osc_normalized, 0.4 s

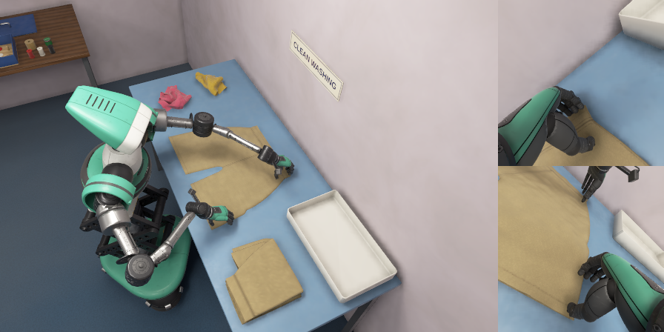R 455 -95 823, 0 0 -100, 87 49 0, 55, tips 15 12 124, 21 81 126, 4 82 125, -12 82 122, -27 85 110. L 739 199 824, 0 0 -100, -87 -50 0, 55, tips 15 -12 125, 21 -82 125, 4 -82 125, -12 -82 121, -28 -85 109. Base. Camera 623 -987 2320, -3 63 -77, 100 7 2

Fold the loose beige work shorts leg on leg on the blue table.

[-0.004, -0.001, -0.013, 0.000, 0.000, 0.000, -0.14, 0.000, 0.000, 0.000, 0.000, 0.000, 0.000, 0.000, 0.000, 0.000, 0.000, 0.000, 0.000, 0.000, 0.000, 0.000, 0.004, 0.000, -0.015, 0.000, 0.000, 0.000, -0.14, 0.000, 0.000, 0.000, 0.000, 0.000, 0.000, 0.000, 0.000, 0.000, 0.000, 0.000, 0.000, 0.000, 0.000, 0.000, 0.000, 0.000, 0.000]
